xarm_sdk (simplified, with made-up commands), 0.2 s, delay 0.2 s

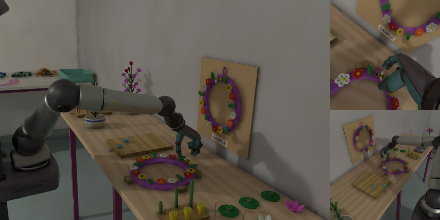R 592 -289 69, 0 0 -100, 100 -8 0, 46, tips 15 16 124, 24 77 126, 6 77 125, -10 40 66, -22 39 60. Base. Camera -92 -1206 557, 51 82 -26, 85 -52 3
arm.set_servo_cartesian([591.5, -289.3, 68.7, -179.9, -0.1, 85.5])
arm.set_gripper_position(408)
arm.move_thumb(15.1, 16.2, 124.2)
arm.move_index(23.7, 77.4, 125.7)
arm.move_middle(6.2, 77.2, 124.9)
arm.move_ring(-10.0, 39.9, 65.9)
arm.move_little(-21.6, 38.6, 59.7)
base.move(0.0, 0.0, 0.0)

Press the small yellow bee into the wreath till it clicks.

arm.set_servo_cartesian([612.8, -292.5, 70.5, -179.9, -0.1, 85.5])
arm.set_gripper_position(411)
arm.move_thumb(15.2, 16.2, 124.2)
arm.move_index(23.7, 77.5, 125.7)
arm.move_middle(6.2, 77.2, 124.8)
arm.move_ring(-10.1, 40.2, 65.4)
arm.move_little(-21.4, 38.6, 59.7)
base.move(-0.2, 0.1, 0.0)
